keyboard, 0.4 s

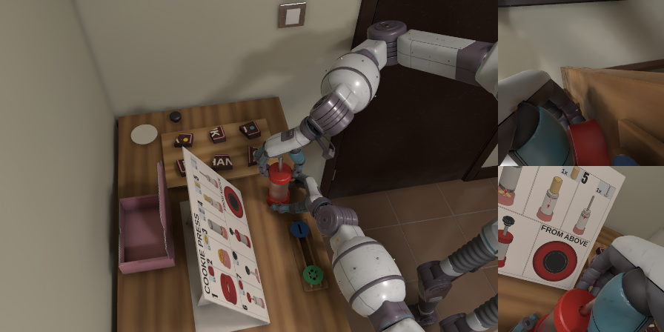R 85 1009 744, 1 100 -2, -99 1 12, 60, tips 20 17 153, 30 98 154, 6 97 154. L 95 1134 746, -82 50 29, -33 0 -94, 63, tips 22 -13 154, 29 -97 155, 5 -96 154. Base. Camera 2022, 0 80 60, 100 0 0

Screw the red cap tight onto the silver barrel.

R> w1 e22 x14 thumb -3 -22 4 index 0 13 2 middle -1 6 2 L> x15
